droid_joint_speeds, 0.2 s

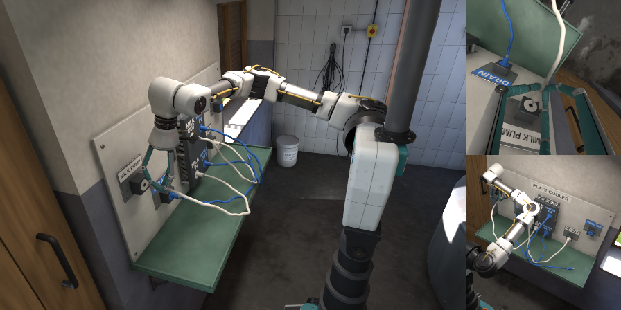R joints 105 7 -85 92 93 -89 -8, 580 161 275, 18 12 -98, -7 99 11, 3, tips 0 -12 198, 4 6 198, 0 6 194. Torso joints 374. Base. Camera 99 709 782, 35 -79 -50, -92 -38 -4

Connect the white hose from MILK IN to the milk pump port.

[-0.03, -0.07, 0.02, -0.28, 0.08, -0.03, -0.20, 0.60, 0.000, 0.000, 0.000, 0.000, 0.000, 0.000, 0.000, 0.000, 0.000, -0.001, 0.000, 0.000, 0.00]
